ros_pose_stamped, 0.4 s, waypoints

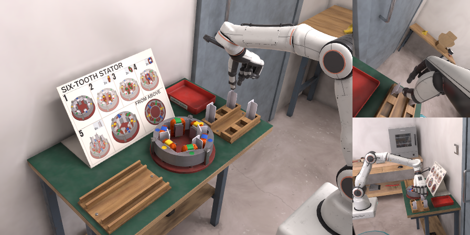R 658 -172 136, 0 1 -100, 4 -100 -1, 4, tips 29 46 177, 29 86 178, 8 57 91, -14 53 84, -30 54 77. Base. Camera -103 924 961, 56 -56 -61, -68 -73 4
pose: {position: {x: 0.6576, y: -0.1723, z: 0.1362}, orientation: {x: -1.000, y: -0.019, z: 0.000, w: 0.004}}
gripper: {position: 0.0045}
thumb: {thumb_x: 0.0291, thumb_y: 0.0458, thumb_z: 0.1770}
index: {index_x: 0.0295, index_y: 0.0860, index_z: 0.1777}
middle: {middle_x: 0.0075, middle_y: 0.0573, middle_z: 0.0911}
ring: {ring_x: -0.0139, ring_y: 0.0535, ring_z: 0.0842}
little: {little_x: -0.0300, little_y: 0.0537, little_z: 0.0773}
base: {forward: 0.0000, left: 0.0000, turn_left: 0.000}

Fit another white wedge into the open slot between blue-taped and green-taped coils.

pose: {position: {x: 0.6580, y: -0.1712, z: 0.0951}, orientation: {x: -1.000, y: -0.015, z: 0.000, w: -0.002}}
thumb: {thumb_x: 0.0289, thumb_y: 0.0460, thumb_z: 0.1770}
index: {index_x: 0.0299, index_y: 0.0855, index_z: 0.1777}
middle: {middle_x: 0.0075, middle_y: 0.0573, middle_z: 0.0910}
ring: {ring_x: -0.0144, ring_y: 0.0536, ring_z: 0.0837}
little: {little_x: -0.0297, little_y: 0.0540, little_z: 0.0785}
base: {forward: 0.0001, left: 0.0000, turn_left: 0.000}
